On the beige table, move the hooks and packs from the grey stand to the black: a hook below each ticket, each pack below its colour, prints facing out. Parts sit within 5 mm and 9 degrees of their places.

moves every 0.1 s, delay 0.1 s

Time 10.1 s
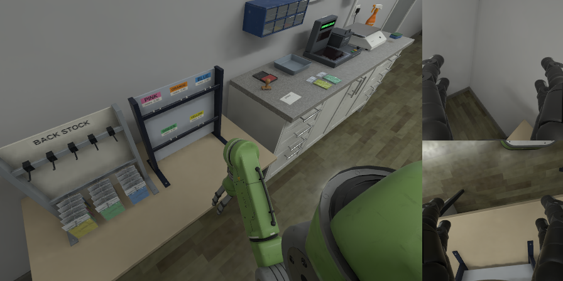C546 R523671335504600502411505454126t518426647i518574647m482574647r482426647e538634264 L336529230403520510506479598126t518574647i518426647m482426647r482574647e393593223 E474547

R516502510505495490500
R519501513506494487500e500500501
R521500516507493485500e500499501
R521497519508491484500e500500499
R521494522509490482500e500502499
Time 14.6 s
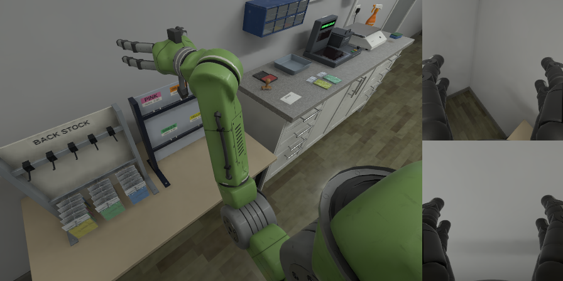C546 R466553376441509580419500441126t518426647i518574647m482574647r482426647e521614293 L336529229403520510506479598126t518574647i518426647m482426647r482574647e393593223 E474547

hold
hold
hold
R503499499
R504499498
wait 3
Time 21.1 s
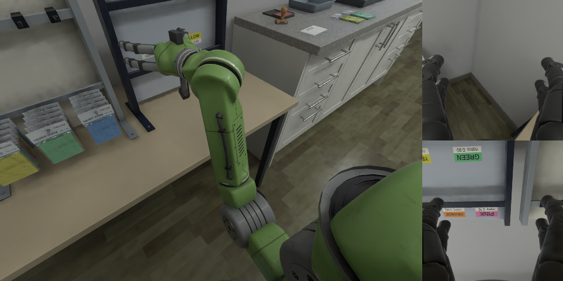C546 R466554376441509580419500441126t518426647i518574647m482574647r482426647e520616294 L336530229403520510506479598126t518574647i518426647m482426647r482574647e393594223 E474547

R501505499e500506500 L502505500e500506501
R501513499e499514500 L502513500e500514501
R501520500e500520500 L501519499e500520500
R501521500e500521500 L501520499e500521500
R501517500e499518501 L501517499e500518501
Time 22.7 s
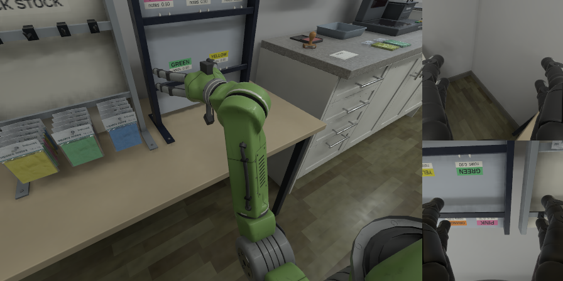C536 R497558378459509591409500459126t518426647i518574647m482574647r482426647e534620287 L340535262407520530526479594126t518574647i518426647m482426647r482574647e394598244 E486536

E547457
hold
hold
hold
hold
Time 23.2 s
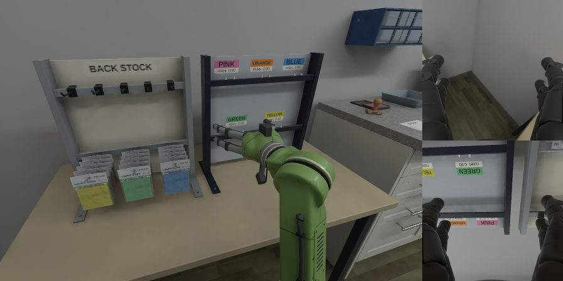C527 R522562376474509596403500474126t518426647i518574647m482574647r482426647e543624280 L347538287413520545541479589126t518574647i518426647m482426647r482574647e398602260 E495527

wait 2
R494497500t500503500i500497500m500497500r500503500
R486493501t500509500i500491500m500491500r500509500
R475488503t500512500i500488500m500488500r500512500 L501499499
R465483504t500510500i500489500m500489500r500511500
R458480505501499499500t500507500i500489500m500489500r500511500
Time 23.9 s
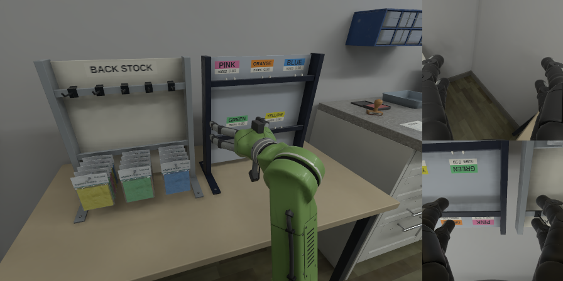C527 R514558378474509596403500474110t518437647i518563647m482563647r482437647e537620284 L347538287413520545541479589126t518574647i518426647m482426647r482574647e398602260 E495527

R455479505t500505500i500489500m500489500r500511500
R454478505t500505500i500489500m500489500r500511500
R455478505t500506500i500489500m500489500r500511500
R458479504t500508500i500489500m500489500r500511500
R462482504500499501500t500508500i500489500m500489500r500511500
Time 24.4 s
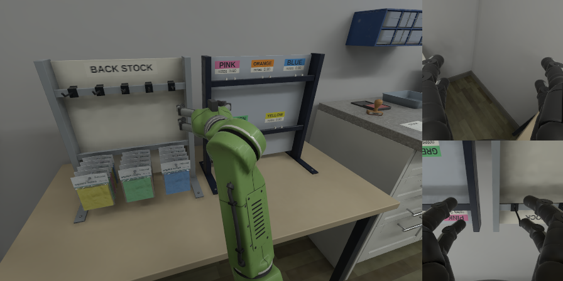C527 R489547381474509596404501474084t518447647i518547647m482547647r482453647e521608289 L348538287413520545541479589126t518574647i518426647m482426647r482574647e399602260 E495527

R472486503t500509500i500488500m500489500r500511500
R482491501501499500500t500509500i500488500m500488500r500512500
R493495500t500509500i500488500m500488500r500512500
Rt500509500i500487500m500488500r500513500
R501499499t500512500i500488500m500488500r500512500
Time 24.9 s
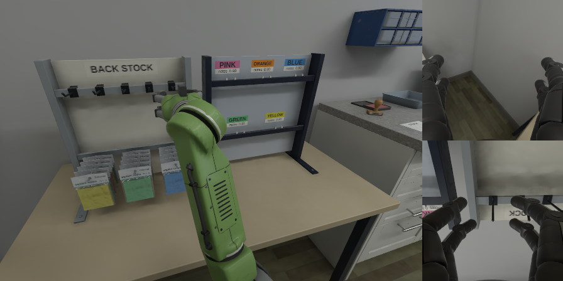C527 R477542383473509596404501473052t518461647i518529647m482529647r482471647e516603291 L348538287413520545541479589126t518574647i518426647m482426647r482574647e399602260 E495527

Rt500512500i500494500m500494500r500506500
Rt500513499i500496499m500495499r500504499
Rt500504499i500494498m500494498r500506498
Rt500511496i500480493m500480493r500520493
Rt500504500i500500501m500500501r500500501
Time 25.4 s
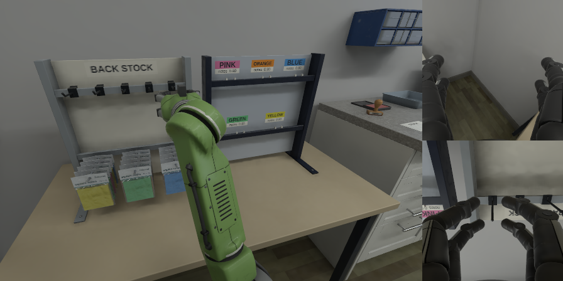C527 R477542383473509596404501473027t518476646i518519646m482519646r482481646e516603290 L348538287413520545541479589126t518574647i518426647m482426647r482574647e399602260 E495527

Ri500505502m500505502r500495502
R501499502t500499502
R499500507t500500501
R496500515i500502500
R494501523
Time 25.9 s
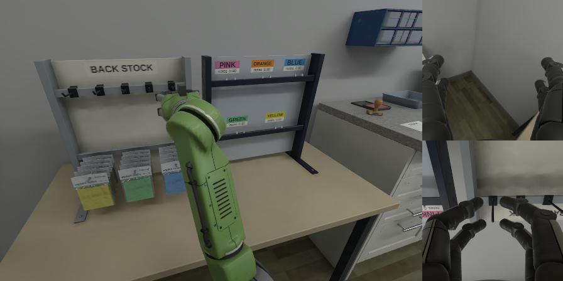C527 R477542384473508596404501473021t518480647i518518647m482518647r482482647e516602291 L348538287413520545541479589126t518574647i518426647m482426647r482574647e399602260 E495527

R493501527500500501500
R494501526
R495500522
R495500518
R496500514
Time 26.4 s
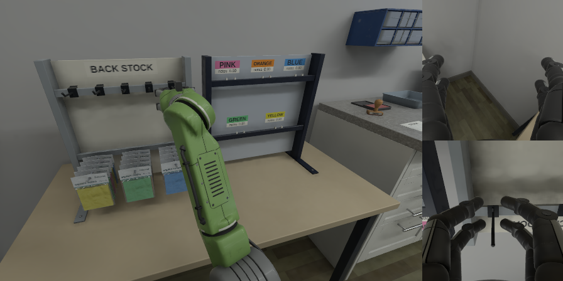C527 R472542399473509596404500473022t518481647i518519646m482519647r482481647e514597298 L348538287413520545541479589126t518574647i518426647m482426647r482574647e399602260 E495527

R498499510
R500499506
hold
hold
Rt500503500i500498500m500497500r500503500
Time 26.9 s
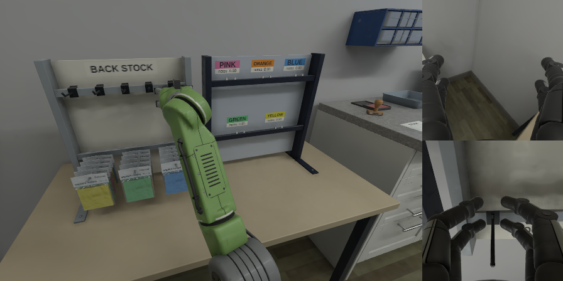C527 R471543403473509596404500473022t518481647i518519646m482519647r482481647e514595300 L348538287413520545541479589126t518574647i518426647m482426647r482574647e399602260 E495527

Rt500505500i500495500m500495500r500505500
Rt500505500m500495500r500505500
Rt500505500i500495500m500495500r500505500
Rt500505500i500495500m500495500r500505500
R501499499t500505500i500495500m500495500r500505500
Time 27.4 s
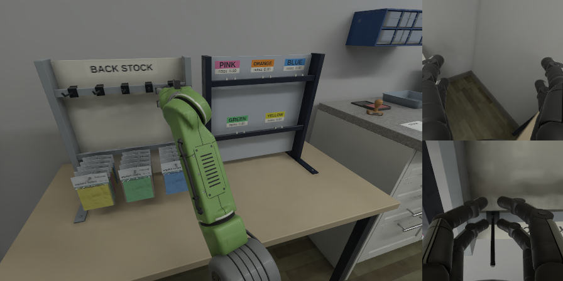C527 R471543403473508596404500473009t518488647i518513647m482512647r482488647e514595300 L348538287413520545541479589126t518574647i518426647m482426647r482574647e399602260 E495527

Rt500505500i500495500m500495500r500505500
Rt500505500i500495500m500495500r500505500
Rt500505500i500495500m500499500r500501500
Rt500501500i500499500m500497499r500503499
Rt500504497i500494497m500492496r500508496
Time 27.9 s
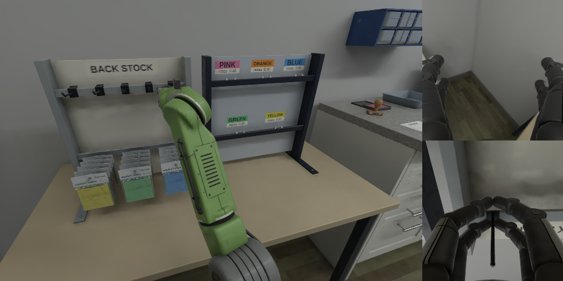C527 R471543403473508596404500473000t518494647i518508647m482509647r482491647e514595300 L348538287413520545541479589126t518574647i518426647m482426647r482574647e399602260 E495527

Rt500503498i500495497m500493497r500507497
hold
R501498499
R501492499
R501485499
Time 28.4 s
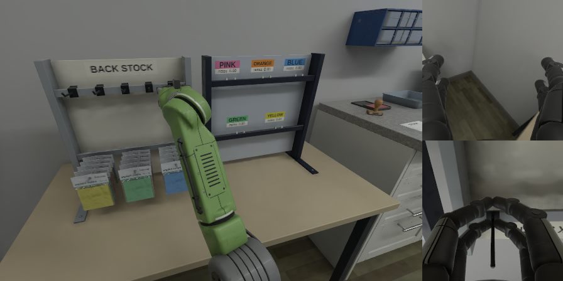C527 R471542403473509596404500473000t518494646i518507646m482508647r482492647e514595300 L348538287413520545541479589126t518574647i518426647m482426647r482574647e399602260 E495527

R502479497
R504478491
R508485477
R513494466
R525504467
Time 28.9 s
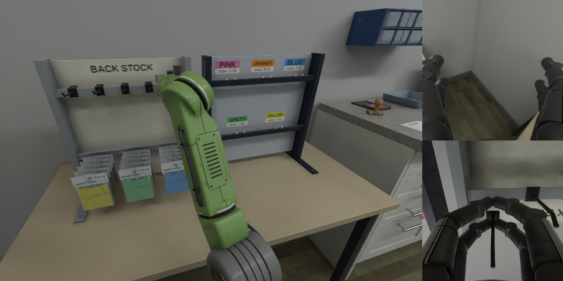C527 R474534395473508596404500473000t518494646i518507646m482508647r482492647e514592298 L348538287413520545541479589126t518574647i518426647m482426647r482574647e399602260 E495527

R538512476
R546518493t500502499i500497499
R548522507
R549525513
R549524513
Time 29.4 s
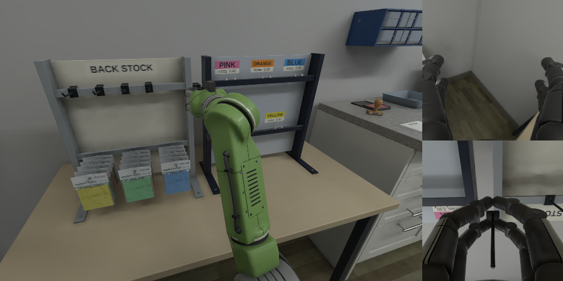C527 R497544392473508596404500472000t518494646i518507646m482508647r482492647e528604295 L348538287413520545541479589126t518574647i518426647m482426647r482574647e398602260 E495527

R549524513
R549523513
R549524514
R549524514
R549524513
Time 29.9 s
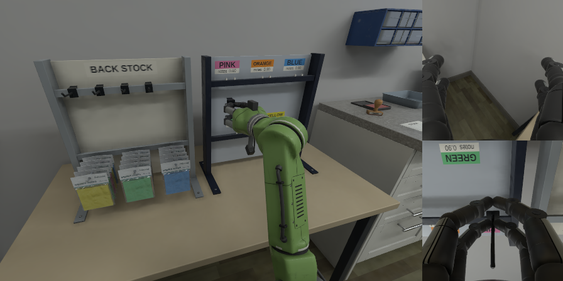C527 R523557400473509596404500472000t518494646i518507646m482508647r482492647e544614294 L347538287413520545541479589126t518574647i518426647m482426647r482574647e398602260 E495527

R549523513
R549523513500500500500
R549524513
R548524513
R548523513
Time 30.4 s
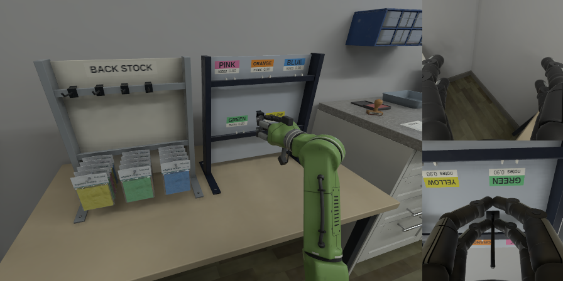C527 R547569407472509596404500472000t518494646i518507646m482508647r482492647e555618293 L347538287413520545541479589126t518574647i518426647m482426647r482574647e398602260 E495527

R546523514
R543521516
R537521520
R530518523
R521513521
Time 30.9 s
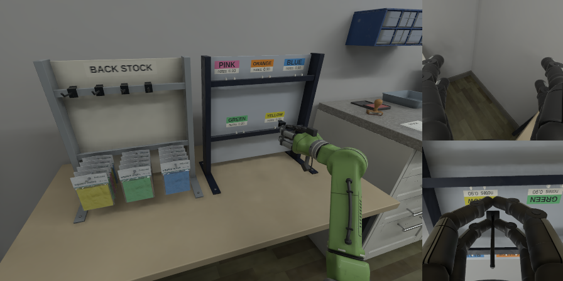C527 R571583418472509596404500472000t518494646i518507646m482508647r482492647e567619297 L347538287413520545541479589126t518574647i518426647m482426647r482574647e398602260 E495527

R512508515
R505503507
hold
hold
hold
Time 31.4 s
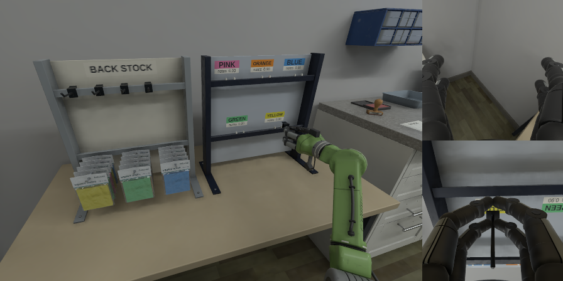C527 R574585422472509596404500472000t518494646i518507646m482508647r482492647e569618299 L347538287413520545541479589126t518574647i518426647m482426647r482574647e398602260 E495527

hold
hold
R500499500
R499499500
hold
hold
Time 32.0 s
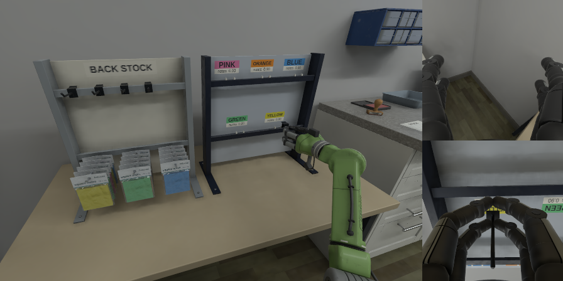C527 R574585423473509596404500472000t518494646i518507646m482508647r482492647e569617299 L347538287413520545541479589126t518574647i518426647m482426647r482574647e398602260 E495527

hold
R498499506
R496499513
R495500519
R494500520
R495504515
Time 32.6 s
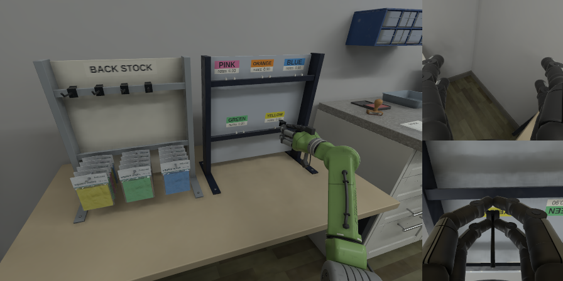C527 R572585429472509596404500472000t518494646i518507646m482508647r482492647e568613304 L347538287413520545541479589126t518574647i518426647m482426647r482574647e398602260 E495527

R498509508
R500513502
R500513499
R500513499
R500511499
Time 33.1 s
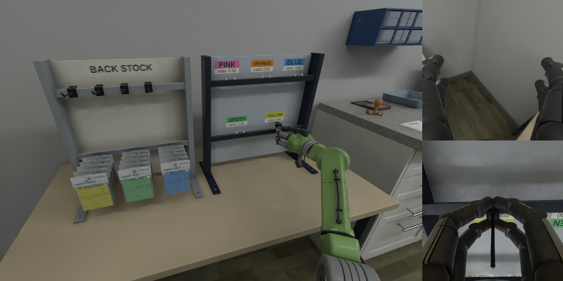C527 R571591433473509596404500472000t518494646i518507646m482508647r482492647e567616305 L347538287413520545541479589126t518574647i518426647m482426647r482574647e398602260 E495527

R500506499
Rm500494498
Rt500499499i500500499m500498498r500502498
Rt500492500i500507500m500505499r500495499
Rt500488501i500511501m500510500r500490500
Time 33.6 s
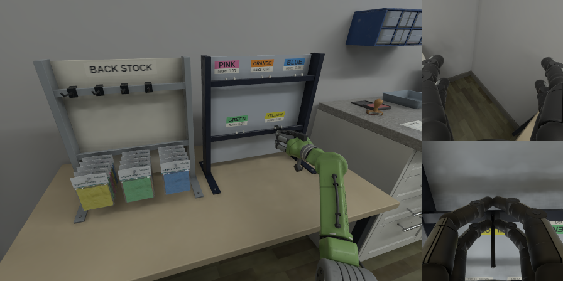C527 R571594433473509596404500472000t518493646i518508646m482509646r482491646e567617304 L347538287413520545541479589126t518574647i518426647m482426647r482574647e398602260 E495527

Rt500489501i500510501m500510501r500490501
Rt500494500
Ri500503500m500503500r500497500
hold
hold
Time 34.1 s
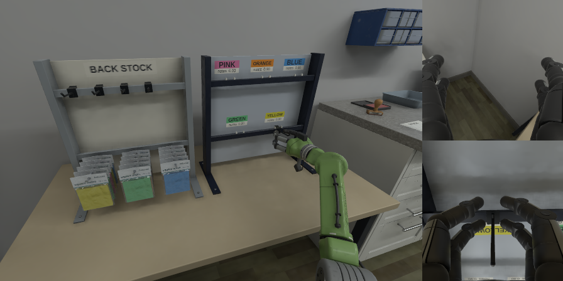C527 R571594433473509596404500472022t518481647i518519647m482519647r482481647e567617304 L347538287413520545541479589126t518574647i518426647m482426647r482574647e398602260 E495527

hold
R502498491
R505498482
R509497472
R511496463
R512496456500499500500
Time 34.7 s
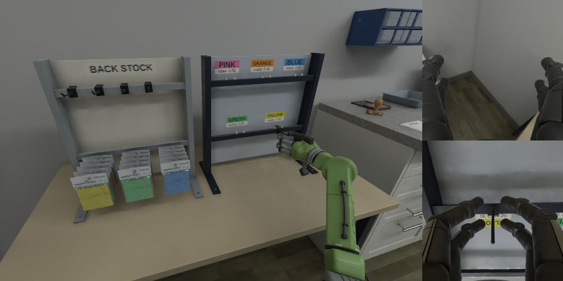C527 R574593421473509596404500473022t518481647i518519647m482519647r482481647e568622297 L347538287413520545541479589126t518574647i518426647m482426647r482574647e398602260 E495527

R510495455
R493490461
R473484470
R459480479
R452478485
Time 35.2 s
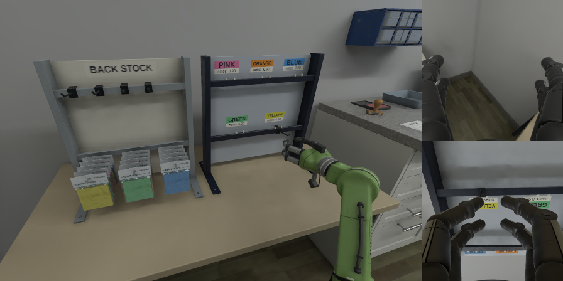C527 R566586403473509596404500472022t518481647i518519647m482519647r482481647e563628286 L347538287413520545541479589126t518574647i518426647m482426647r482574647e398602260 E495527

R451478487
R452478487
R451478487
R451479487
R452479487
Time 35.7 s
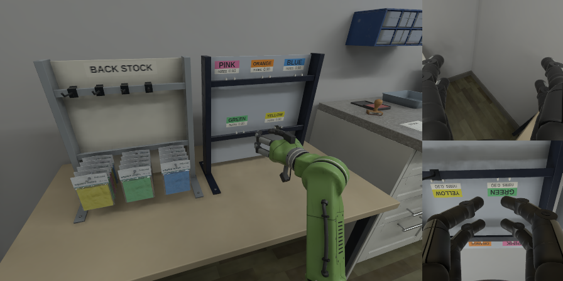C527 R539575397472509596404500472022t518481647i518519647m482519647r482481647e552626285 L347538287413520545541479589126t518574647i518426647m482426647r482574647e398602260 E495527

R452478487
R452478488
R452479488
R452479487
R452479487
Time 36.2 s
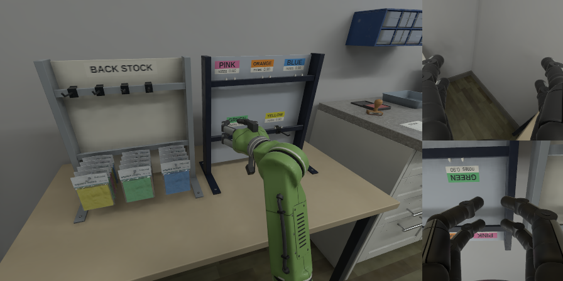C527 R515565391472509596404500472022t518481647i518519647m482519647r482481647e542622286 L347538287413520545541479589126t518574647i518426647m482426647r482574647e398602260 E495527

R453478487
R453478487
R453479487
R452479487
R452478487
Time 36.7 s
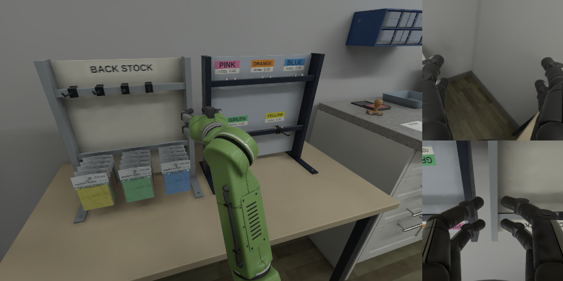C527 R486552384472509596404500472022t518481647i518519647m482519647r482481647e523612288 L348538287413520545541479589126t518574647i518426647m482426647r482574647e399602260 E495527

R453479487
R456480487
R460481488
R470486491
R481491494
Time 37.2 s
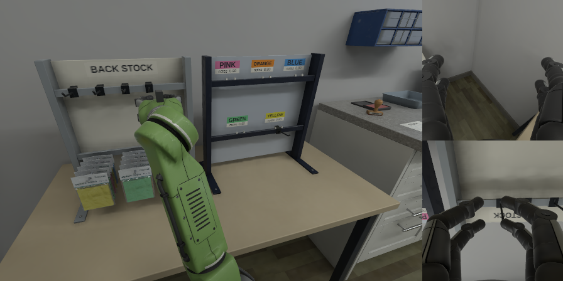C527 R463542378472509596404500472022t518481647i518519647m482519647r482481647e508601287 L348538287413520545541479589126t518574647i518426647m482426647r482574647e399602260 E495527

R492495497
R498498498
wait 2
R502499499
hold
R503499499
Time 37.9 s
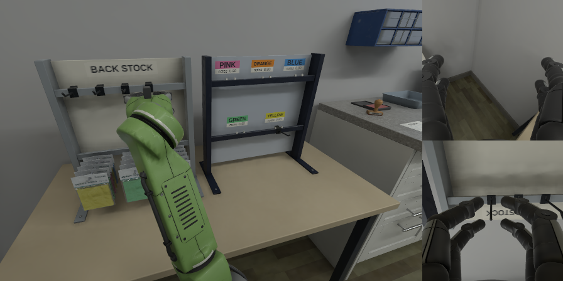C527 R460541377472509596404500472022t518481647i518519647m482519647r482481647e507600286 L348538287413520545541479589126t518574647i518426647m482426647r482574647e399602260 E495527

R503499499
hold
hold
R500500505
R498500512
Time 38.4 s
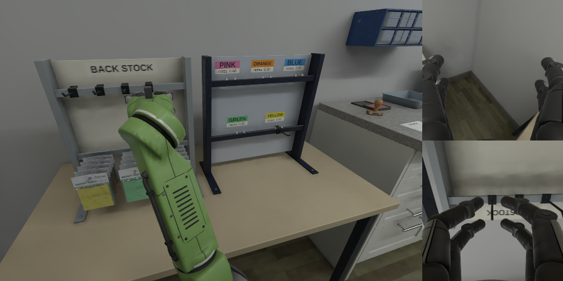C527 R461541378472509596404500472022t518481647i518519647m482519647r482481647e507600286 L348538287413520545541479589126t518574647i518426647m482426647r482574647e399602260 E495527

R496500520
R494501526
R494501527
R494501525
R495501521
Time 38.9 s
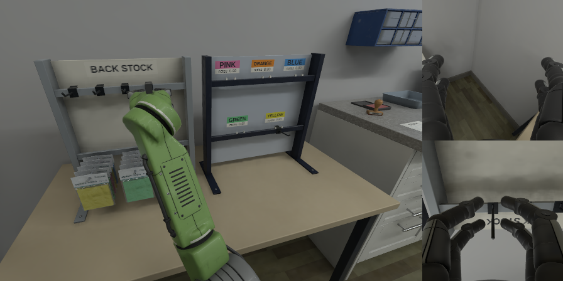C527 R457542391472509596404500472022t518481647i518519647m482519647r482481647e506596292 L348538287413520545541479589126t518574647i518426647m482426647r482574647e399602260 E495527

R496500517
R497500513
R498499508
R500499503
hold
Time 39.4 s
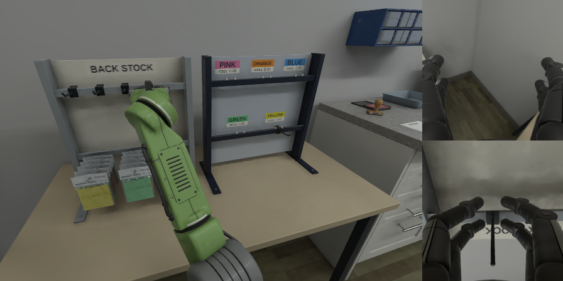C527 R455542398472509596404500472022t518481647i518519647m482519647r482481647e506592296 L348538287413520545541479589126t518574647i518426647m482426647r482574647e399602260 E495527

hold
Rt500503500i500497500m500497500r500503500
Rt500505500i500494500m500495500r500505500
Rt500505500m500495500r500505500
Rt500505500i500494500m500495500r500505500
Rt500505500i500494500m500495500r500505500
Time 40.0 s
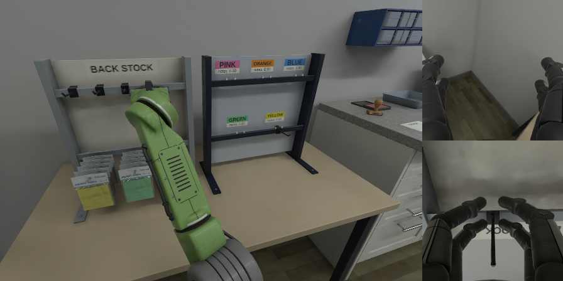C527 R455543399472509596404500472012t518486646i518514647m482515647r482485647e506592296 L348538287413520545541479589126t518574647i518426647m482426647r482574647e399602260 E495527

Rt500505500i500494500m500495500r500505500
Rt500505500i500494500m500495500r500505500
Rt500505500i500494500m500495500r500505500
Rt500504500m500494500r500505500
Rt500502499i500496498m500496498r500504498
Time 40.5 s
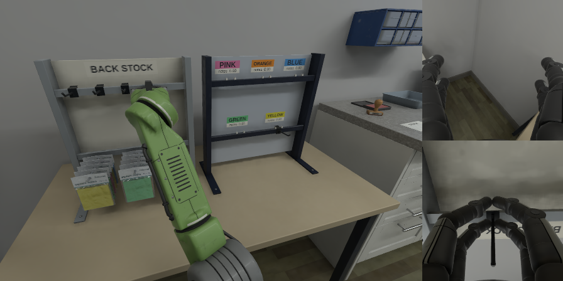C527 R455543399472509596404500472000t518493647i518507648m482509647r482491647e506592296 L348538287413520545541479589126t518574647i518426647m482426647r482574647e399602260 E495527

Rt500502498i500494497m500494497r500505497
Rm500495497
Ri500495497
Rt500503499r500505498
hold
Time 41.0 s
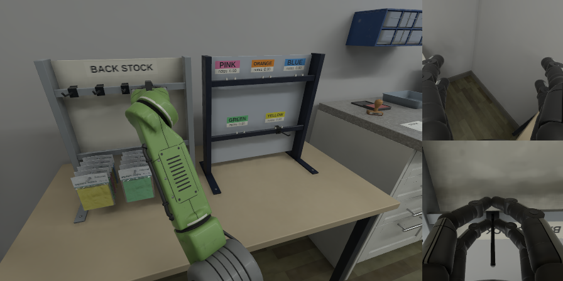C527 R455543399472509596404500472000t518493646i518505646m482508647r482491647e506592296 L348538287413520545541479589126t518574647i518426647m482426647r482574647e399602260 E495527

R501499499
R500499499
hold
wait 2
Rt500502499i500496498
R502495499
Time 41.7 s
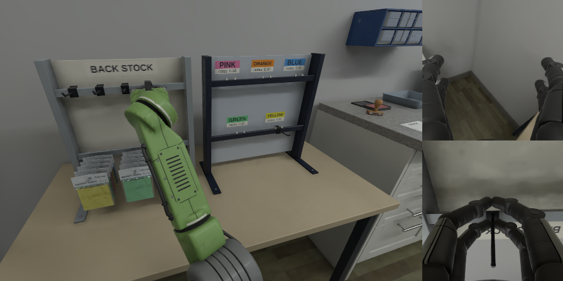C527 R455543399472509596404500472000t518493646i518506646m482508647r482491647e506592296 L348538287413520545541479589126t518574647i518426647m482426647r482574647e399602260 E495527

R502489499
R501483498
R501478497
R504480489
R509489475
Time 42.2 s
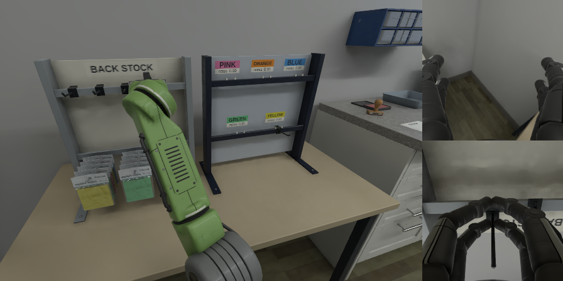C527 R455535398472509596404500472000t518493646i518506646m482508647r482491647e505586297 L348538287413520545541479589126t518574647i518426647m482426647r482574647e399602260 E495527

R516498467
R524505465
R533513476
R540522494
R543527508
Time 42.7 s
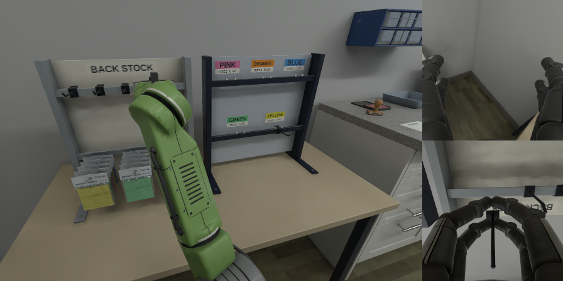C527 R467538384472508596404500472000t518493646i518506646m482508647r482491647e512599291 L348538287413520545541479589126t518574647i518426647m482426647r482574647e399602261 E495527

R544528512
R543528512
R543528511
R543528512
R543528512
